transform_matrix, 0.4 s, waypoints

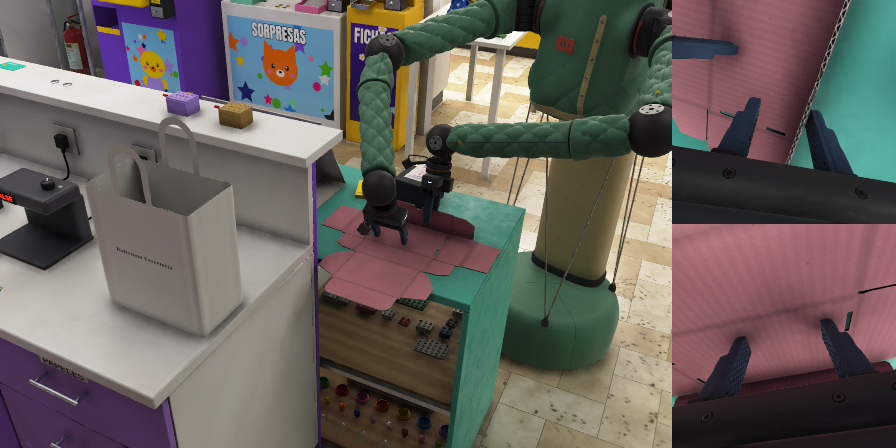R 876 -108 18, -40 -11 -91, 26 -97 0, 70. L 772 -57 59, 22 6 -97, -94 -27 -23, 46. Base. Camera 2070 835 996, -61 -59 -53, -69 72 0
right matrix: 0.879 0.257 -0.401 0.876 0.234 -0.966 -0.107 -0.108 -0.415 0.001 -0.910 0.018; gripper: 0.070
left matrix: 0.272 -0.937 0.220 0.772 -0.962 -0.265 0.059 -0.057 0.003 -0.228 -0.974 0.059; gripper: 0.046
base: 0.000 0.000 0.000

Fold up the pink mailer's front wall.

right matrix: 0.875 0.267 -0.405 0.870 0.240 -0.964 -0.116 -0.110 -0.421 0.004 -0.907 0.003
left matrix: 0.272 -0.962 0.005 0.746 -0.962 -0.272 0.001 -0.054 0.000 -0.005 -1.000 0.048
